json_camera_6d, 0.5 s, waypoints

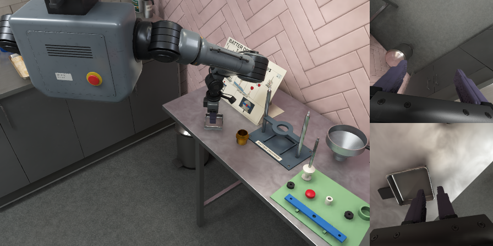R 135 -21 1666, 3 75 66, -14 66 -74, 25. L -389 -355 1833, 3 75 66, -99 -9 15, 94. Base. Camera 1159, -3 -75 -66
{"right": {"position": [0.135, -0.021, 1.666], "rotation": [0.989, 0.072, -0.130, -0.145, 0.656, -0.741], "gripper": 0.025}, "left": {"position": [-0.389, -0.355, 1.833], "rotation": [-0.166, 0.654, -0.738, -0.986, -0.085, 0.146], "gripper": 0.094}, "base": [0.000, 0.000, 0.000]}

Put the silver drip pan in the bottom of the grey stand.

{"right": {"position": [0.139, 0.022, 1.701], "rotation": [0.992, 0.057, -0.112, -0.121, 0.657, -0.744], "gripper": 0.025}, "left": {"position": [-0.389, -0.355, 1.833], "rotation": [-0.166, 0.654, -0.738, -0.986, -0.085, 0.146], "gripper": 0.094}, "base": [0.000, 0.000, 0.000]}
